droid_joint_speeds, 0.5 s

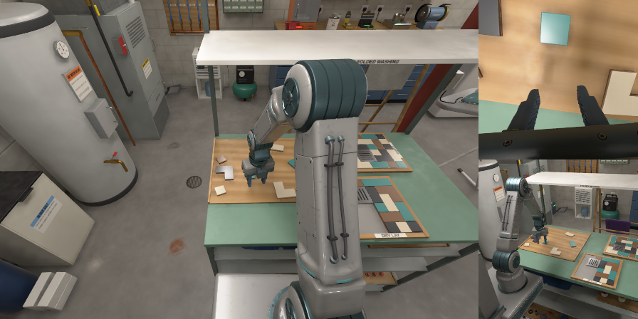R joints -8 31 5 115 -4 33 -1, 505 92 66, 0 0 -100, 29 -96 0, 48. Torso joints 545. Base. Camera 4 152 717, 69 1 -72, 2 -100 0

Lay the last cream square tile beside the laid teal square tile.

[-0.42, 0.10, 0.03, -0.17, -0.04, 0.08, 0.34, 0.57, 0.000, 0.000, 0.000, 0.000]
